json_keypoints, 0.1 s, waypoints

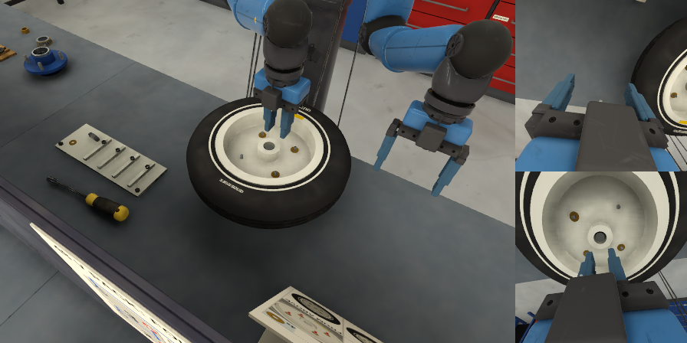R 414 155 159, 0 0 -100, -2 -100 0, 27. L 415 421 183, 25 0 -97, 0 -100 0, 94. Base. Camera 881 382 638, -55 -32 -77, -53 85 3
{"right": {"points": [413.7, 154.9, 279.5, 414.4, 178.8, 159.6, 413.7, 132.1, 159.4]}, "left": {"points": [385.1, 421.4, 299.6, 414.9, 364.5, 183.4, 414.6, 478.4, 183.4]}, "base": [0.0, 0.0, 0.000]}

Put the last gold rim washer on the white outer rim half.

{"right": {"points": [452.2, 70.3, 277.0, 452.3, 93.9, 157.1, 452.2, 47.2, 157.0]}, "left": {"points": [385.4, 419.3, 299.2, 416.5, 363.4, 182.8, 415.7, 477.4, 183.6]}, "base": [0.1, -0.2, 0.000]}
